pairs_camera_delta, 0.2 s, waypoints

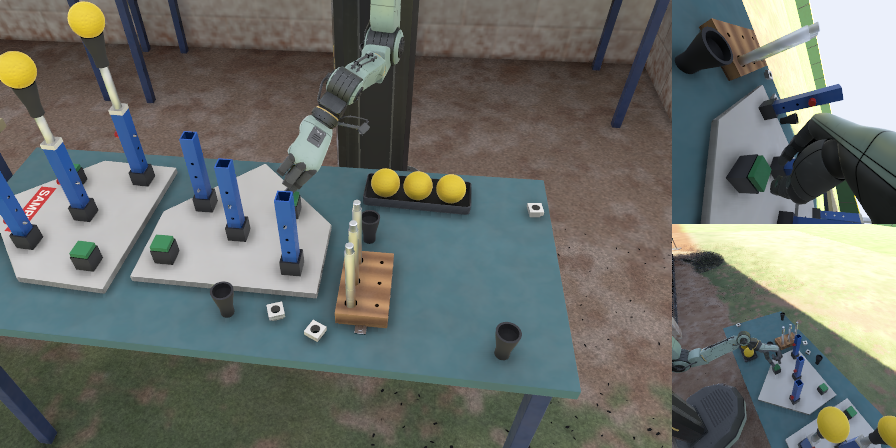R -110 -97 1347, -55 58 60, -16 63 -76, 10, tips 18 37 150, 23 81 154, 7 52 101, -13 50 74. Base. Camera 991, -3 -71 -71

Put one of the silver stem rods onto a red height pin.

position x=+0 y=+0 z=+0 grip=+96 thumb thumb_x=+1 thumb_y=-48 thumb_z=-3 index index_x=+7 index_y=+41 index_z=-4 middle middle_x=+1 middle_y=+65 middle_z=+49 ring ring_x=+0 ring_y=-1 ring_z=+5 | base forward=+0 left=+0 turn_left=+0.0
